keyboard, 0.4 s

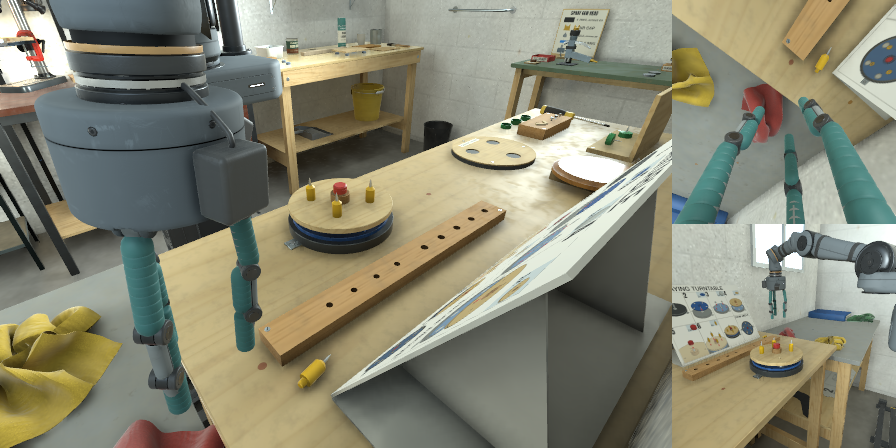R -118 239 188, -7 99 -7, 87 10 48, 62. Base. Camera 1213, -1 54 84, 100 3 0

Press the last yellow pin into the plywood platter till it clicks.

> d71 f43 w43
